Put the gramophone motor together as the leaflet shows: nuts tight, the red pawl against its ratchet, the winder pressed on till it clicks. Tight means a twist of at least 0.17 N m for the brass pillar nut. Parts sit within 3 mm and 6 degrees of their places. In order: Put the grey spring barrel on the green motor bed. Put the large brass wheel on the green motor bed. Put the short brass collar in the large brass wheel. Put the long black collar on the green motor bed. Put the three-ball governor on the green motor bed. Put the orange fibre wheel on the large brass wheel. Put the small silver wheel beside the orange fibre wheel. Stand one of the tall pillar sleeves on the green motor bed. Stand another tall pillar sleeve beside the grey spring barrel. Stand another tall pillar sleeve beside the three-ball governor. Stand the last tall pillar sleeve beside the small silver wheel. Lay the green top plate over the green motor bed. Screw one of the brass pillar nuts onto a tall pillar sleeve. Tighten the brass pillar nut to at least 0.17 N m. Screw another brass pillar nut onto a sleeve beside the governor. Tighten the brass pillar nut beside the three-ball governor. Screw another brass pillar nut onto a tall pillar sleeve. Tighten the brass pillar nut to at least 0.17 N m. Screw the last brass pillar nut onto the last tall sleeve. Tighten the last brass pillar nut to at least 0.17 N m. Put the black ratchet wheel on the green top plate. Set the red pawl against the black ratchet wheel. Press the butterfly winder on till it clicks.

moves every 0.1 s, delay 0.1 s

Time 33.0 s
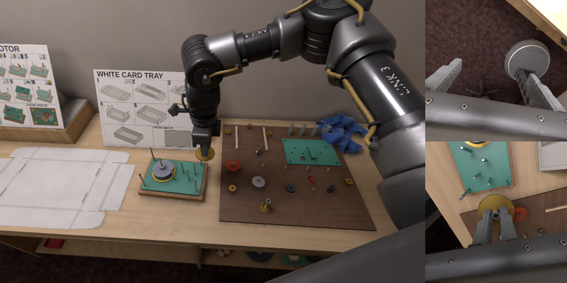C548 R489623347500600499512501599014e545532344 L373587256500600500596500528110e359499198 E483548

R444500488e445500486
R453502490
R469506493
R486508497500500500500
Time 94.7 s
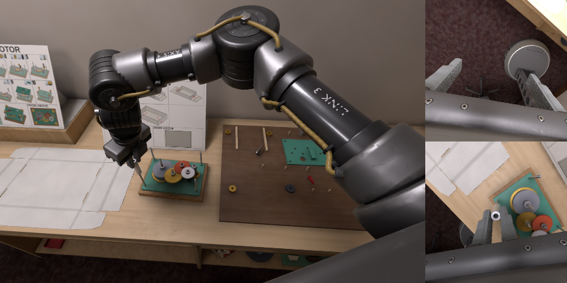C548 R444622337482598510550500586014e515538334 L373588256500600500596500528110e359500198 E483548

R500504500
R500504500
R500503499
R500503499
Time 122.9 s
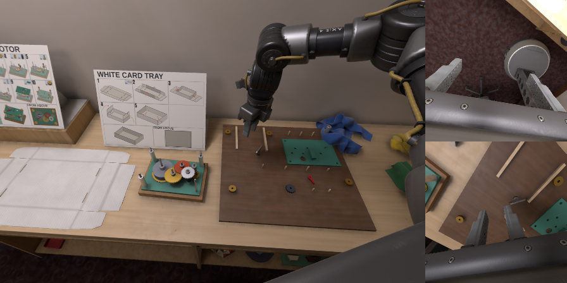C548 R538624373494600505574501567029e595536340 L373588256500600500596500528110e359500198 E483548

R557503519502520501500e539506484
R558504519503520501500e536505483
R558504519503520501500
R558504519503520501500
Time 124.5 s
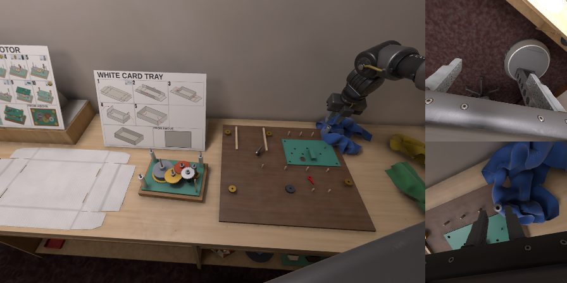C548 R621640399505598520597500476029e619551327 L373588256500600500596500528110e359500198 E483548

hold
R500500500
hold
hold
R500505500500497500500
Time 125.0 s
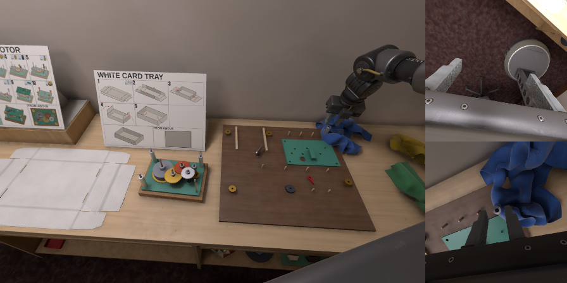C548 R621641399505598520597500476029e619551328 L373588256500600500596500528110e359500198 E483548

R500510500500494500500
R500514500500493499500
R500515500500493499500
R500512500500494500500
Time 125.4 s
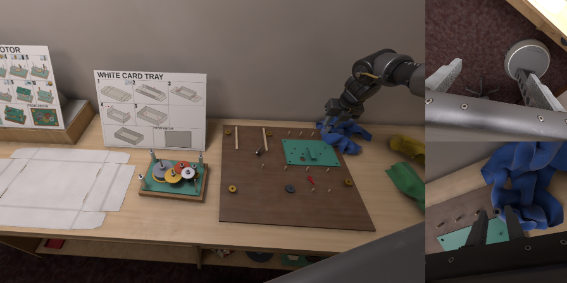C548 R621646399504598520599500484029e618554328 L373588256500600500596500528110e359500198 E483548

R500508500500495500500
R500504500
hold
hold
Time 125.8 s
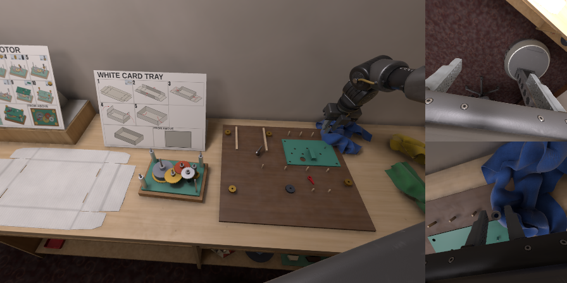C548 R621649399503598520599500489029e618555328 L373588256500600500596500528110e359500198 E483548

hold
R500500500500500500471
hold
hold
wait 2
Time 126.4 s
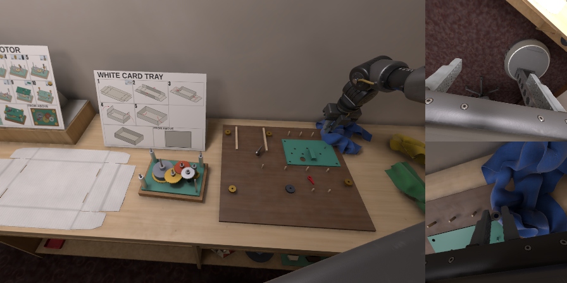C548 R621649399503598521599500489015e618555328 L373588256500600500596500528110e359500198 E483548

hold
R500495500
R500487500
R500479500
R500475499
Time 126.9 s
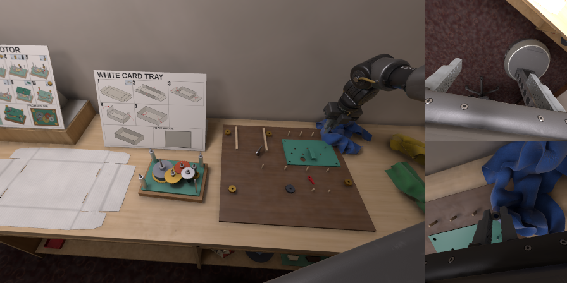C548 R621646399503598521599500489015e619553328 L373588256500600500596500528110e359500198 E483548

R492474496
R479476489
R465478482500499500500
R453479475
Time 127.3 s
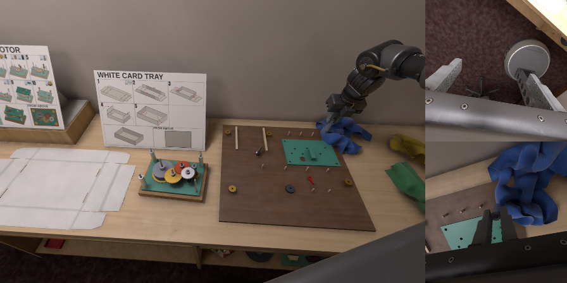C548 R615636396503598521599499489015e623547324 L373588256500600500596500528110e358500198 E483548

R445482471499498501500e505487494
R442484470e498487500
R441487470
R440487470499499500500
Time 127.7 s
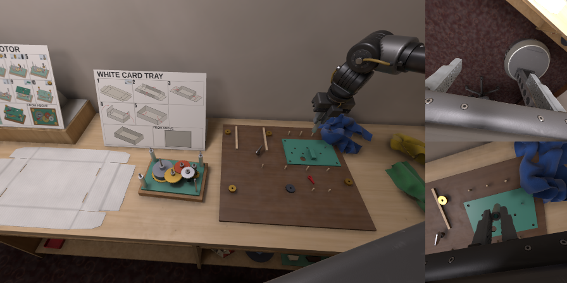C548 R593627385502598521600500491015e624541323 L373587256500600500596500528110e359499198 E483548

R441489469499498500500
R441489469
R441491469499499501500e471482518
R441492469499499500500e465477520
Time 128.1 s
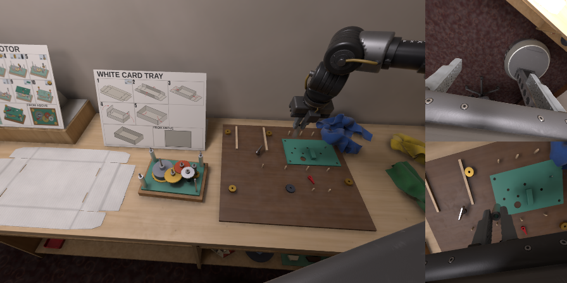C548 R570623373502598521600500493015e615537329 L373587256500600500596500528110e359499198 E483548

R440492469499498500500e459479521
R441492469e452477520
R441492469499498500500e447477519
R441493469e443480517
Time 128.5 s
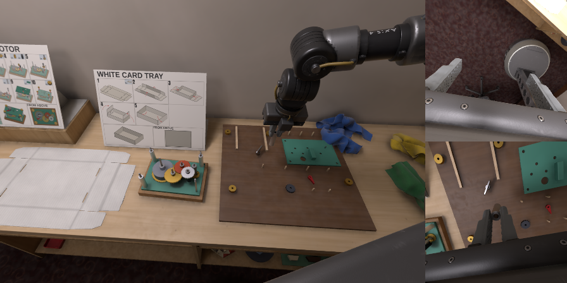C548 R546619361501598521600500495015e596528337 L373588256500600500596500528110e359499198 E483548

R441494469e441487515
R441495469500499501500e438488511
R441496469500498501500e433481504
R441496470499498500500e431481499
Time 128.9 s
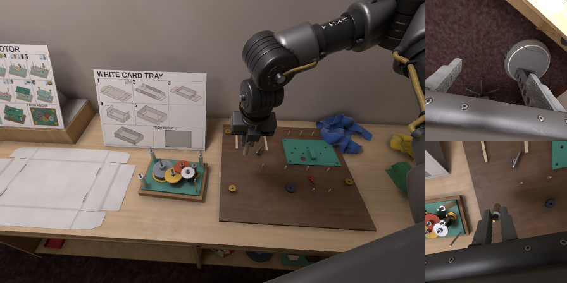C548 R521617349501598521600500497015e570521342 L373588256500600500596500528110e359500198 E483548

R442497470499498500500e432489496
R442499470e435497494
R448504472e441502492
R458506478500499500500
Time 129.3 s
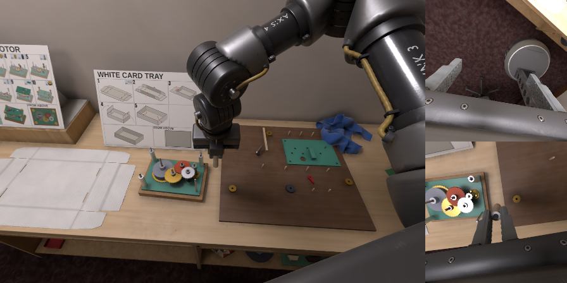C548 R497617337501598520600500499015e544519340 L373588256500600500596500528110e359500198 E483548

R473509485
R487510493500499501500
R497509498
hold
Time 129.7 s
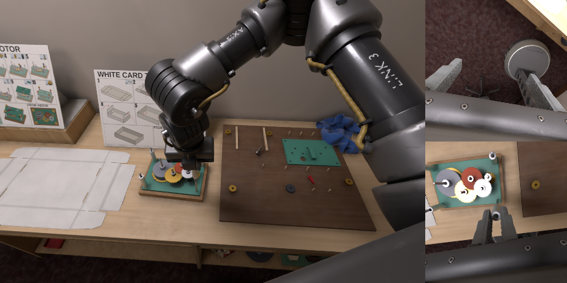C548 R487620332500598520600500500015e535522339 L373588256500600500596500528110e359500198 E483548

hold
hold
hold
R500500501
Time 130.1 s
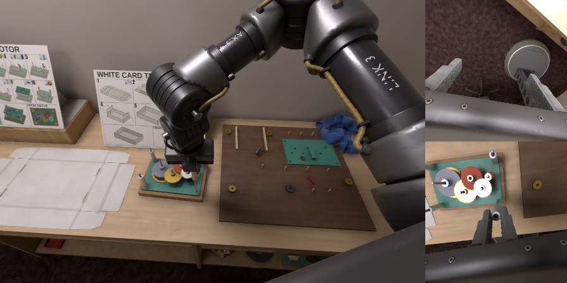C548 R487621331500598520600500500015e535522339 L373588256500600500596500528110e359500198 E483548

hold
R500502501
R500504500
R500504499
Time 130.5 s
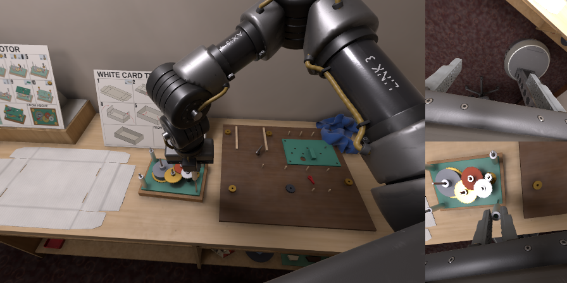C548 R487621332500598520600500500015e535523339 L373588256500600500596500528110e359500198 E483548

R500504500
R500503500
R501503500
R501503500
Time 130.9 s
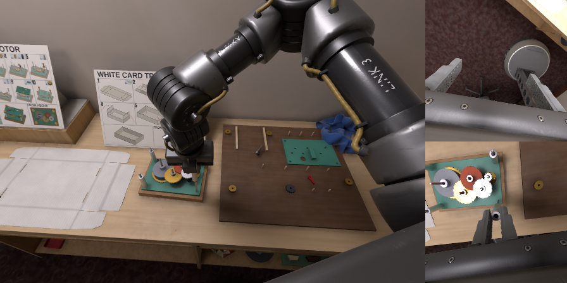C548 R487623332500598520600500500015e534524339 L373588256500600500596500528110e359500198 E483548

R500504500
R500504500
hold
hold
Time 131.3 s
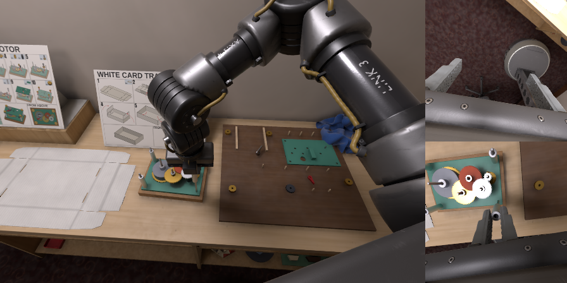C548 R487625332500598520600500500015e534525340 L373588256500600500596500528110e359500198 E483548

hold
R500510500
R500521500
R500527499
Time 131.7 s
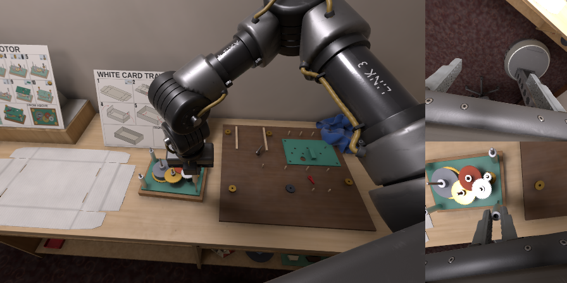C548 R487627332500598520600500500015e533529341 L373588256500600500596500528110e359500198 E483548

R500526500
R500526500
R500525500
R500519499
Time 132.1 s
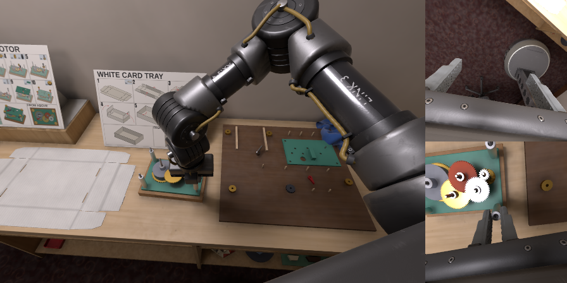C548 R487638332500598520600500500015e531538342 L373588256500600500596500528110e359500198 E483548

R500510500e496504499
R500503500e498498499
Re500500500
hold
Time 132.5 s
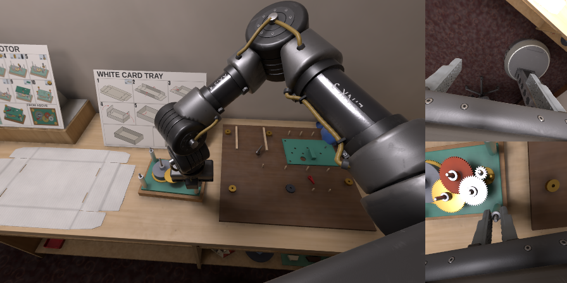C548 R487642332500598521600500500015e530539342 L373588256500600500596500528110e359499198 E483548

R500501500500500500500
hold
R500501500500500500514
hold
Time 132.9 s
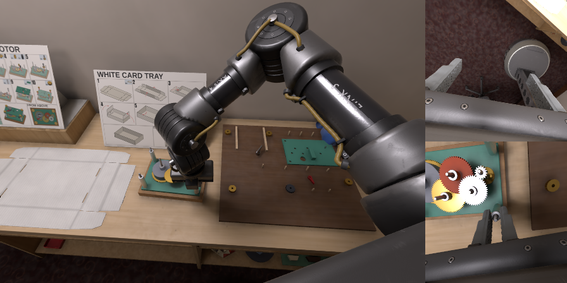C548 R487642332500598521600500500015e530539342 L373588256500600500596500528110e359500198 E483548

hold
hold
hold
hold
R500494500
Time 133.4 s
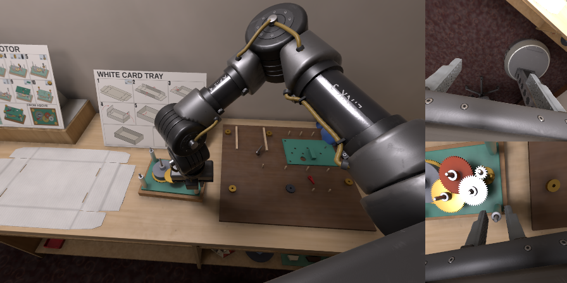C548 R487642332500598521600500500029e530539342 L373588256500600500596500528110e359500198 E483548

R500486500
R501476500
R501469500
R509470503499508500500
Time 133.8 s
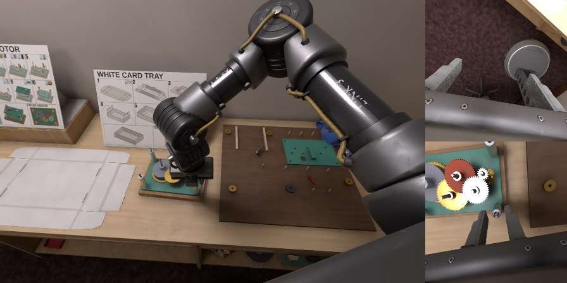C548 R487635332500598521600500500029e532532341 L373588256500600500596500528110e359500198 E483548

R525476510499520500500
R538485515498530500500e532486505
R545492518498535500500
R546497517497536501500
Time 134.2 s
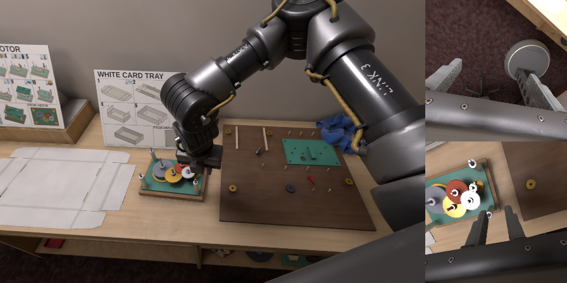C548 R498627336505598518595500470029e544527343 L373588256500600500596500528110e359500198 E483548

R546499516498537501500
R546501517498537501500
R545503517498536501500
R545504517498537502500e547506500
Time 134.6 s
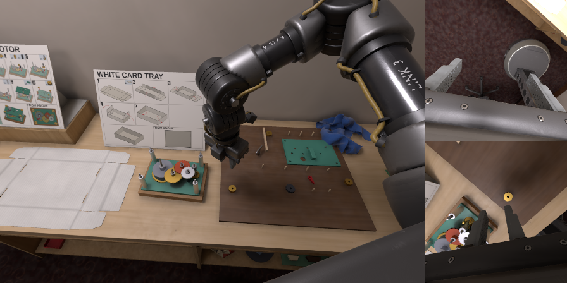C548 R517627343511599510568500426029e563529345 L373588256500600500596500528110e359500198 E483548

R544505517499537502500e547506498
R544505517499536502500e545506495
R544507517499536502500
R543507517500536502500
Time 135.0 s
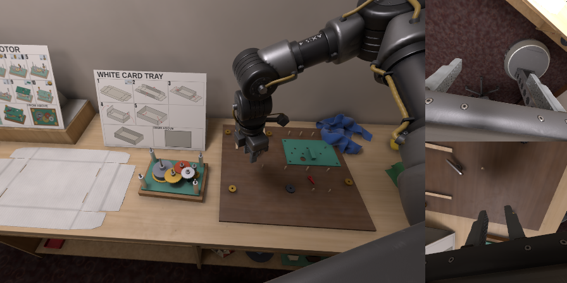C548 R535629349511599502522500402029e582531343 L373588256500600500596500528110e359500198 E483548

R544507517500537502500
R544508517500536502500
R543509517501536502500
R542510517501536502500e535510486
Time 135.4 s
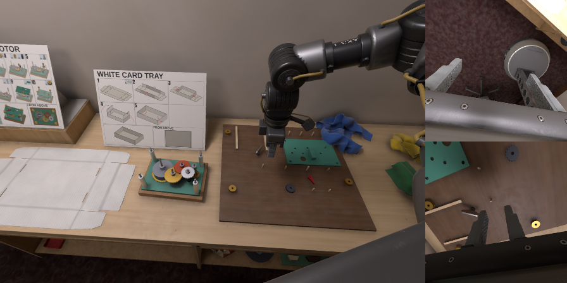C548 R553632356508600497470499405029e600537338 L373588256500600500596500528110e359500198 E483548

R542510518501536502500e531510486
R542510518502536501500e528509486
R543511518502536501500
R543512518502535501500
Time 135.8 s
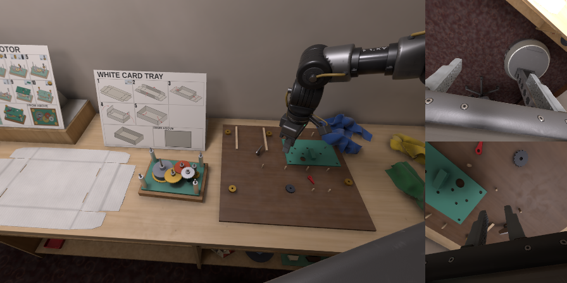C548 R570636363504600496427500432029e612541332 L373588256500600500596500528110e359500198 E483548

R543514518502535501500
R542515518503535501500
R541517518503535500500
R535517516503530500500
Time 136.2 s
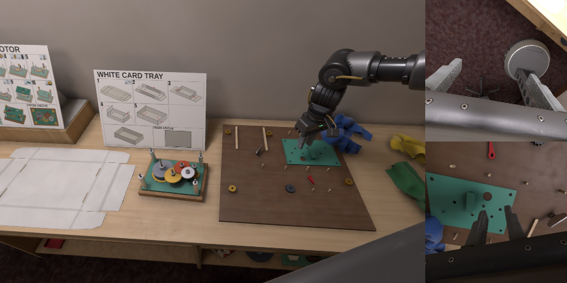C548 R588642371500600498403500476029e620547327 L373588256500600500596500528110e359500198 E483548

R528517512502523500500
R518515507501515500500
R508513504e498504502
R502509501
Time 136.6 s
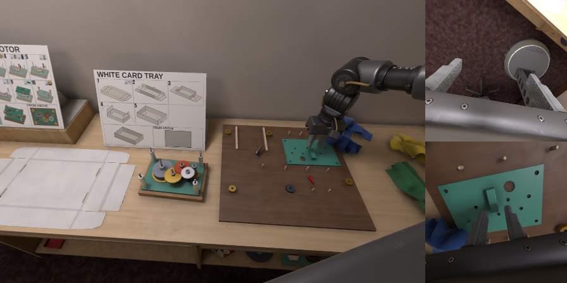C548 R598649375500600499400500506029e621551326 L373588256500600500596500528110e359500198 E483548

R500504500
hold
hold
R500510500501501500500
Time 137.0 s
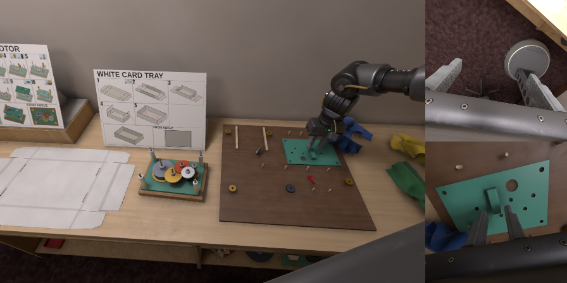C548 R599650375500600500400500506029e620551327 L373587256500600500596500528110e359499198 E483548

R500519501
R500521500
R500516500
R500509500
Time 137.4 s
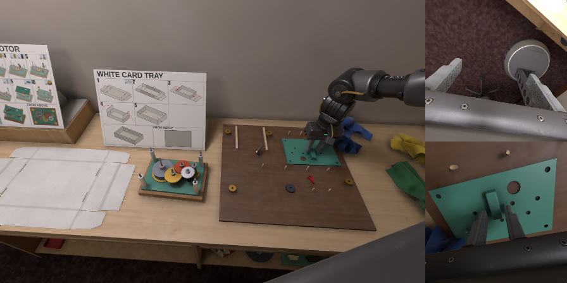C548 R598657375500600500400500507029e619555327 L373587256500600500596500528110e359499198 E483548

hold
hold
hold
hold
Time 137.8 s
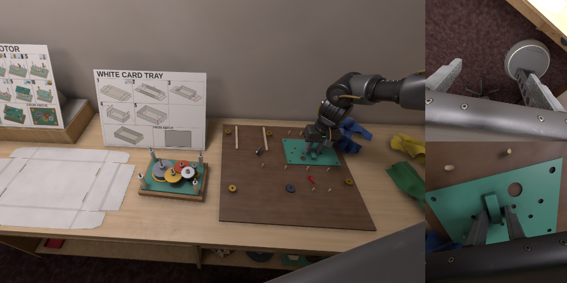C548 R598658375500600500400500507029e619555328 L373587256500600500596500528110e359499198 E483548

R500500500500500500471
hold
hold
hold
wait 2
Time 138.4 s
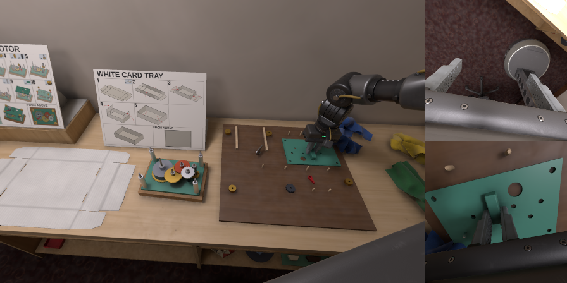C548 R598658375500600500400500507016e619555328 L373587256500600500596500528110e359499198 E483548

R500495500
R500486500
R491474498500493500500
R475466494500483500500
R460464491500474500500e493476505
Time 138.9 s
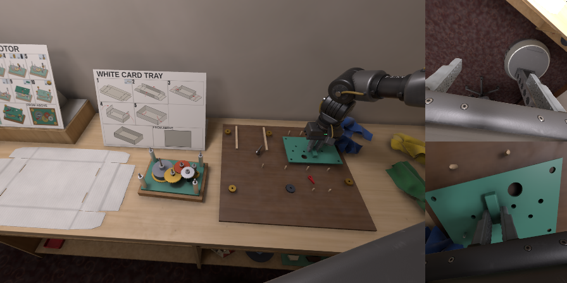C549 R596652374500600500400500500016e620551327 L372587256500600500596500528110e359499198 E483548

R452467490500470500500
R450473489500468500500
R450479488500467500500
R450481488500466500500
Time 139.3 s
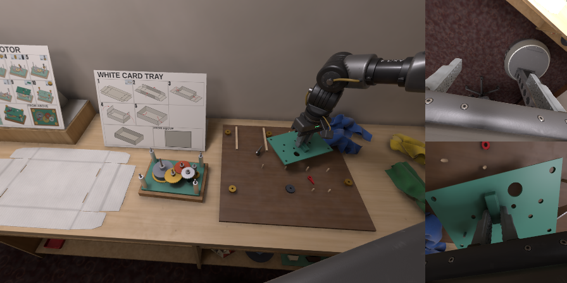C548 R578641370500600500409500458016e614544331 L373588256500600500596500528110e359500198 E483548

R450483487500466500500e471484515
R448483487500465500500
R448485486500465500500
R448486486500466500500
